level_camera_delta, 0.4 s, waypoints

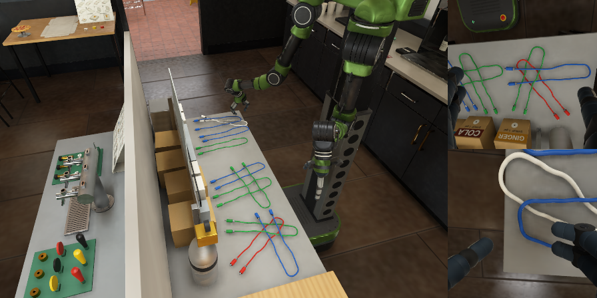R 92 1165 1718, 0 100 0, -91 0 -42, 61, tips 0 -40 137, 12 38 139, -12 38 139. L 342 876 787, -5 98 17, 6 17 -98, 126, tips 0 73 147, 12 -72 148, -12 -72 148. Base. Camera 1229, -1 66 75, 100 2 0

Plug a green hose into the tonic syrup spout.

R501484493499489501482t500511492i500490492m500489492 L497508504500496500489t500492499i500508499m500508499 B500500500
